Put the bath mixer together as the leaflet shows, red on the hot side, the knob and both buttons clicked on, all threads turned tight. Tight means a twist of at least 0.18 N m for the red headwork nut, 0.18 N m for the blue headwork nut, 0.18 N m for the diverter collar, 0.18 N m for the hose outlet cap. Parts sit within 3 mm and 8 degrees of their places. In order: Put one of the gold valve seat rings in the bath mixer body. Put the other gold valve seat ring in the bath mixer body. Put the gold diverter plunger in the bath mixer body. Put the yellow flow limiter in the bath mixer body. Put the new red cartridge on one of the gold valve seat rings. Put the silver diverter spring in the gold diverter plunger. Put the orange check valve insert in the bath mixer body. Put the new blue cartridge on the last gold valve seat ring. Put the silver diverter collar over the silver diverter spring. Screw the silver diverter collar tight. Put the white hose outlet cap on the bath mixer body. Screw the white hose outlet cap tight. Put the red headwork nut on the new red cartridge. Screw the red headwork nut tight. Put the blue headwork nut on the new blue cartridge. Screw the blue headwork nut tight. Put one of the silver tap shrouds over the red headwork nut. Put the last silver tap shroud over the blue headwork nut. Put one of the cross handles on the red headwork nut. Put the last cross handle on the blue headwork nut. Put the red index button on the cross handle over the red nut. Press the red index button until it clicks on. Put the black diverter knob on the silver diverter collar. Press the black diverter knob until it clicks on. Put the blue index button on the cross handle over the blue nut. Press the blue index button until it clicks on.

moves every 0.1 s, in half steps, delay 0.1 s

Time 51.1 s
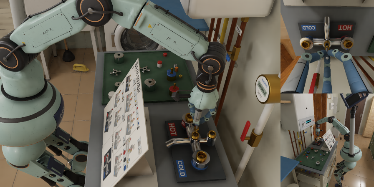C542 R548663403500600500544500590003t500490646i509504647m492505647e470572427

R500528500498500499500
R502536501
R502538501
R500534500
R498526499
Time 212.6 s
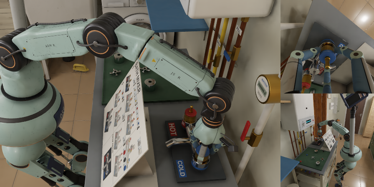C542 R551677380500600500402500480046t500471646i526516646m471516647e475589414

R500500500503382499500i501500500
R500500500500382500500t500498500
R500500500500380500500
R500500500502382501500
R498500499503382499500
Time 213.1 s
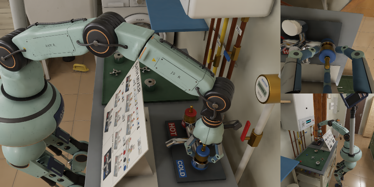C542 R550677380499600500473500404050t500467646i528517646m471517647e475589414

R498500499501384498500
R498498499500380500500
R499500502502380501500
R500500500502382501500
R498500499500382500500
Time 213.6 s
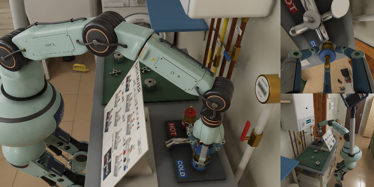C542 R550677380499600500582500442050t500467646i528517646m471517647e475589414

R500500500501382498500
R500500500503384499500
R501500498500384500500
R501500498500382500500
R500500500500380500500
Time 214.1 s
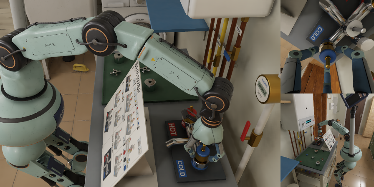C542 R550677380500600500593500537050t500467646i528517646m471517647e475588414

R500500500500382500500
R501500498500382500500
R501500498502380501500
R500500500502382501500
R502500501501382498500
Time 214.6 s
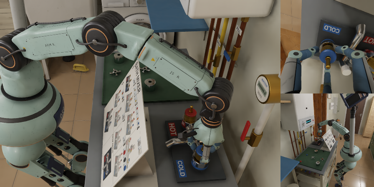C542 R550677380500600500508500600050t500467646i528517646m471517647e475588414

R502500501501382498500
R500500500500390500500
R500500500500432500500
R500500500500474500500
hold
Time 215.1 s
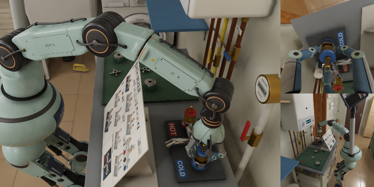C542 R550677380501600500423500564050t500467646i528517646m471517647e475589414

hold
R500500500500510500500t500504500i497497500m504497500
R500500500500522500500
R500500500500538500500t500504500i497498500m504497500
R500500500500554500500t500504500i496498500m501500500
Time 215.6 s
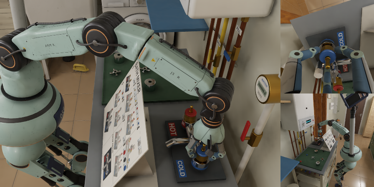C542 R550677380501600500427500568044t500470646i526515646m474515647e475589414

R498500499500580500500t500504500
R498502499500600500500t500502500i500501500
R500502500499612502500t500502499i496498499m506496498
R500500500499612502500t500506498i491495497m511493496
R500500500500616500500t500508497i487493495m513491495
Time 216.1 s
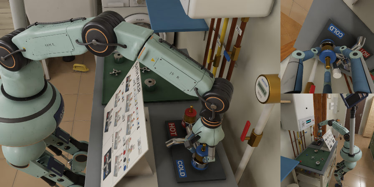C542 R550677380500600500507500600041t500473646i525514647m475516647e475588414

R498500499498614499500t500508497
R500500500497614501500
R500500500499614502500
R500500500500614500500
R500500500500614500500i488495495
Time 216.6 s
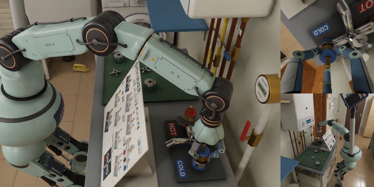C542 R550677380500600499586500552039t500474646i525513646m476515646e475588414

R500500500500612500500
R500500500498616499500
R500500500497616501500
R501500498499614502500
R501500498500612500500
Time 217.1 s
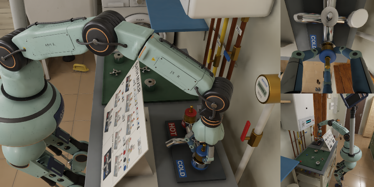C542 R550677380499600499581500441039t500473646i525513646m476514646e475589414

R500500500498614499500
R500498500498614499500
R501498498500614500500
R501500498500614500500
R501500498500616500500
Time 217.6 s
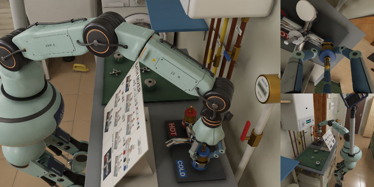C542 R550677380499600500488500401039t500473646i524513646m476514646e475589414

R501498498497614501500
R501498498497614501500
R501500498498614499500
R499498497500614500500
R499498497500612500500
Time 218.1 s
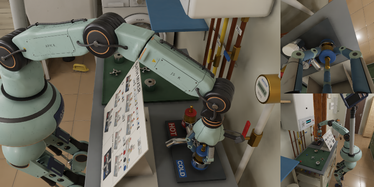C542 R551677380500600501407500463039t500473646i524513646m475514647e475589414

R501500498499604502500
R500498500499566502500
hold
R500498500498504499500
hold
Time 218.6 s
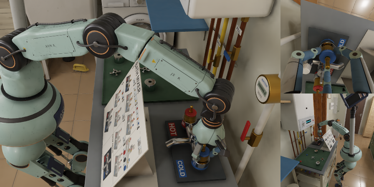C542 R551677380500600501403500523039t500473646i524514646m475514647e475589414

hold
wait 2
Rt500504499i495497499m506497498
R500496500500492500500t500501500i499500500m501500500
R500498500502450501500t500498500i502501500m498501500
R500500500502406501500t500496500i503502500m497502500
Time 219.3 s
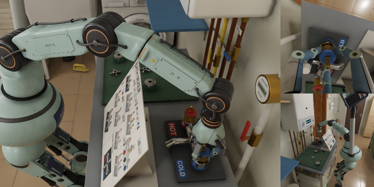C542 R551677380501600500402501521041t500473646i524514646m474515647e475589414

R500502500500384500500t500496500i503501500m497502500
R499502502500382500500
R499500502500380500500t500498500
R499500502503380499500t500498500i501501500
R500500500503380499500i501501500
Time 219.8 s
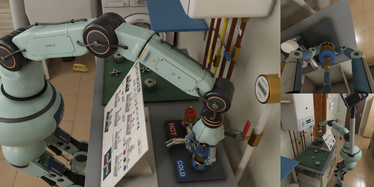C542 R550677380500600500430500428048t500468646i528516646m471517647e475589414

R498500499500380500500
R498500499500382500500i501500500
R499500502502382501500
R500500500502380501500
R500500500503378499500
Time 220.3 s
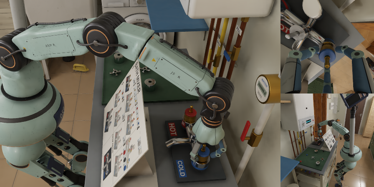C542 R550677380499600500534500406050t500467646i529517646m471517647e475589414

R498500499501382498500
R498500499500382500500
R500500500500380500500
R500500500502382501500
R501500498502380501500
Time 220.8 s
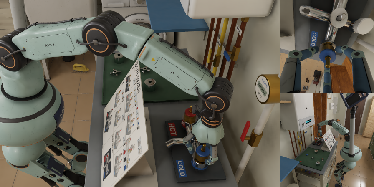C542 R550677380500600499600500502051t500467646i529516646m471517647e475588414

R501500498501380498500
R500500500501380498500
R500500500500382500500
R501500498500382500500
R501500498500378500500
